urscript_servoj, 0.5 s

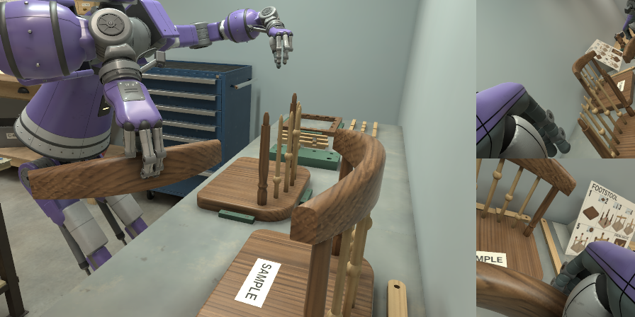R joints 129 87 -97 128 -123 87 -100, 436 -389 227, -1 0 -100, 78 -63 -1, 22, tips 15 27 124, 23 64 125, 6 64 125, -10 42 56. L joints 63 89 -22 93 141 -65 -59, 468 361 338, 24 -36 -90, -50 75 -43, 21, tips 13 -19 125, 24 -51 125, 6 -57 126, -10 -36 62. Torso joints 417. Base. Camera 761 -858 448, -31 88 -35, 94 34 2
servoj([2.2497, 1.5205, -1.6963, 2.2422, -2.1448, 1.5214, -1.7428]) # right
rq_move(195) # right
set_thumb([0.015, 0.027, 0.124]) # right
set_index([0.023, 0.064, 0.125]) # right
set_middle([0.006, 0.064, 0.125]) # right
set_ring([-0.010, 0.042, 0.056]) # right
servoj([1.0931, 1.5583, -0.3926, 1.6227, 2.4671, -1.1352, -1.0273]) # left
rq_move(200) # left
set_thumb([0.013, -0.019, 0.125]) # left
set_index([0.024, -0.051, 0.125]) # left
set_middle([0.006, -0.057, 0.126]) # left
set_ring([-0.010, -0.036, 0.062]) # left
set_torso([0.417])
set_base([0.000, 0.000, 0.0000])

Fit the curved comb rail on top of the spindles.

servoj([2.3234, 1.4962, -1.5735, 2.0955, -1.9080, 1.4156, -2.2317]) # right
rq_move(234) # right
set_thumb([0.016, 0.041, 0.120]) # right
set_index([0.023, 0.058, 0.123]) # right
set_middle([0.006, 0.059, 0.123]) # right
servoj([1.0926, 1.5591, -0.3930, 1.6226, 2.4680, -1.1349, -1.0283]) # left
set_index([0.024, -0.052, 0.125]) # left
